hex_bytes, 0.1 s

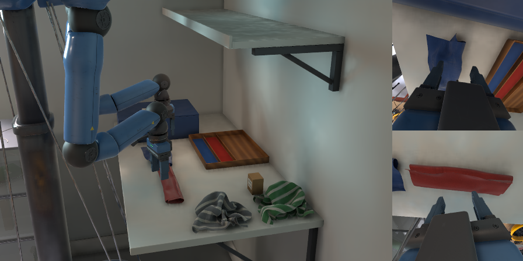R -137 649 1315, 1 100 1, 50 0 -87, 66. L -148 629 1657, 0 100 0, 97 0 23, 66. Base. Camera 709, 0 35 94, 100 1 0

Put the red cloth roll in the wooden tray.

80183A8008038007304BB7B07F680280080080043B800800800
